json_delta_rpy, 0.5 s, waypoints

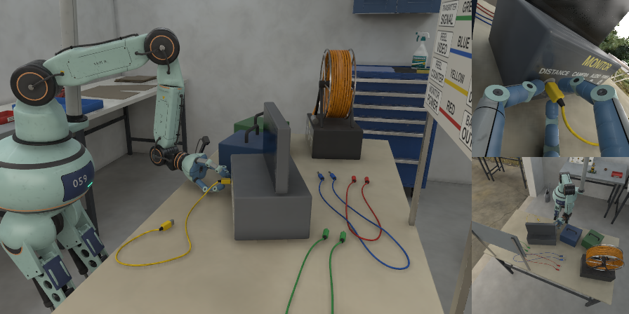R 522 77 49, 93 -34 -11, -34 -94 2, 24, tips 0 -17 145, 18 10 146, -18 13 146. Base. Camera 843 -911 493, -26 90 -34, 96 27 0

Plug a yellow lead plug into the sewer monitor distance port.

{"arm": {"position": {"x": -5.1, "y": -3.8, "z": -2.1}, "rotation": {"roll": 11.4, "pitch": 2.2, "yaw": -2.1}, "grip": 0.25, "thumb": {"thumb_x": 0.0, "thumb_y": -7.3, "thumb_z": 3.3}, "index": {"index_x": 0.4, "index_y": 0.4, "index_z": 0.7}, "middle": {"middle_x": -10.1, "middle_y": 2.5, "middle_z": 1.8}}}
